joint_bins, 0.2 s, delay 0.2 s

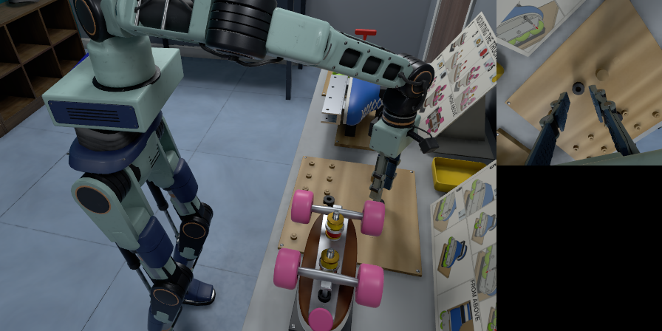R joints -145 -81 -120 77 -72 64 -113, 619 -27 64, 0 0 -100, -53 -85 0, 41. Torso joints 439. Base. Camera 462 -741 684, -17 76 -63, 98 18 -4

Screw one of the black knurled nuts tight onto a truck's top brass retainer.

128 128 128 128 128 128 128 75 128 128 128 128
